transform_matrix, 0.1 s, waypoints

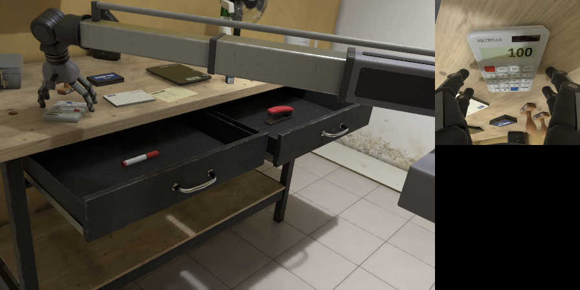R 1033 437 186, 24 -25 -94, 71 70 0, 124, tips 18 -70 146, 18 70 147, -18 70 147, -18 -70 147. Camera -59 961 645, 61 -66 -44, -70 -71 9
matrix: -0.658 0.713 0.240 1.033 0.668 0.701 -0.250 0.437 -0.346 -0.004 -0.938 0.186; gripper: 0.124; thumb: 0.018 -0.070 0.146; index: 0.018 0.070 0.147; middle: -0.018 0.070 0.147; ring: -0.018 -0.070 0.147

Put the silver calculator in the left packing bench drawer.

matrix: -0.656 0.713 0.247 1.034 0.666 0.701 -0.256 0.437 -0.356 -0.004 -0.935 0.176; gripper: 0.123
